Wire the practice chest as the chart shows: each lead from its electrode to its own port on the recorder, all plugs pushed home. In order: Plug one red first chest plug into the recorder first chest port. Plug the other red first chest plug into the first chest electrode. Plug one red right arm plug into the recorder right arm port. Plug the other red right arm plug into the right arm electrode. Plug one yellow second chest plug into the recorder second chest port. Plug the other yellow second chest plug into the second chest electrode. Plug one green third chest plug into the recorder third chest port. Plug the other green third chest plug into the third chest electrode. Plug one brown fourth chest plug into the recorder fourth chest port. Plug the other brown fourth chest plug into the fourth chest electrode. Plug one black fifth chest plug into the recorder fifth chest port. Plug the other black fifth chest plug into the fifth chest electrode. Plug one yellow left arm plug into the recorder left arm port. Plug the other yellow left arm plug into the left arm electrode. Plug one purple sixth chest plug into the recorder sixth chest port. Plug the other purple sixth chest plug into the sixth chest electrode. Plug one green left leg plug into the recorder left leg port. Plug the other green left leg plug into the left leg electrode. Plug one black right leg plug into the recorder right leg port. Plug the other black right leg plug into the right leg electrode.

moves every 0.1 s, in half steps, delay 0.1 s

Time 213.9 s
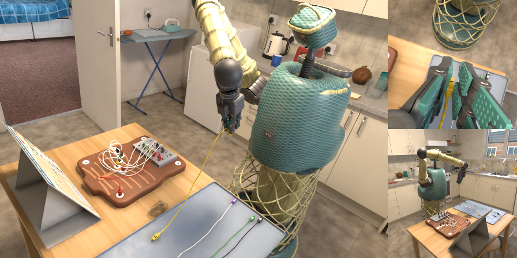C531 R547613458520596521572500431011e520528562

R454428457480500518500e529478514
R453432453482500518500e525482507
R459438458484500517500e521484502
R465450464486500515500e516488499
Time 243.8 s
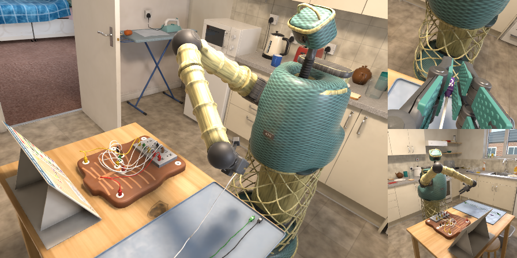C531 R564653452548568556576500435011e503563523

R498396499475504522500e532408568
R498402499473504522500e537414569
R497406497474504524500e540420567
R494412495472504527500e544426566
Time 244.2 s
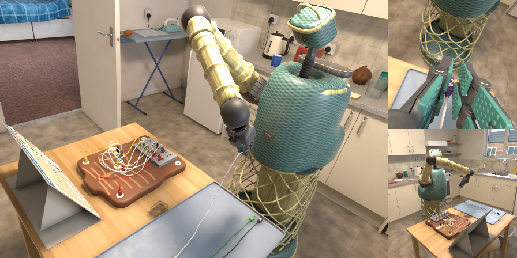C531 R563629452534586537574500433011e511544538

R489416491474504524500e543434562
R485418486474502524500e543442556
R474422476476502524500e539454543
R465424464479502521500e534464530
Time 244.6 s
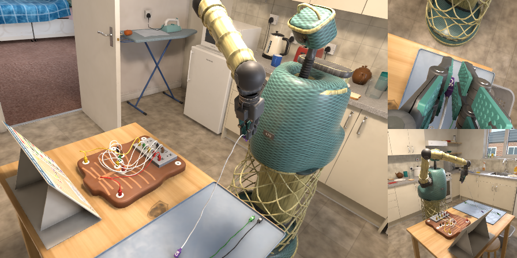C531 R559611448518596519573500431011e520531550

R456428457480502518500e530472516
R453432453482500518500e526478509
R457438458484500517500e523482506
R465448464486500515500e520486503
